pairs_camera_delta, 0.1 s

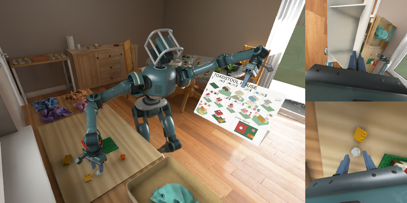R -297 362 908, -4 87 50, -89 -25 38, 41. L 536 -93 993, -40 91 14, -62 -16 -76, 3. Base. Camera 828, 3 -86 -50

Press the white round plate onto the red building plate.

R: position x=+0 y=+13 z=+8 rotation rx=+0.0 ry=+0.0 rz=-0.1 | L: position x=+0 y=-1 z=+0 rotation rx=-0.2 ry=-0.1 rz=+0.2 grip=-3 | base forward=+0 left=+0 turn_left=+0.0
